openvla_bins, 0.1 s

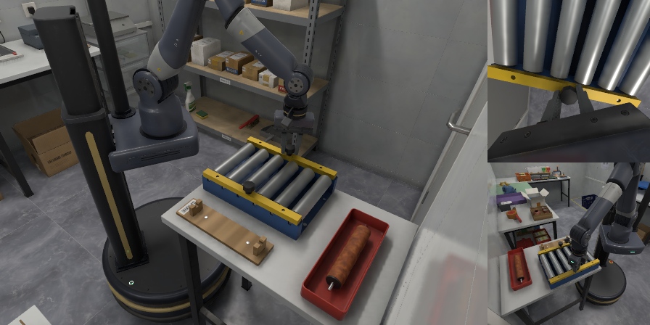R 142 -41 971, -2 80 61, -99 -8 7, 30. Base. Camera 1430, 1 -79 -61

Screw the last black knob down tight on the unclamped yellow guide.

128 128 128 127 160 152 1 128 128 128
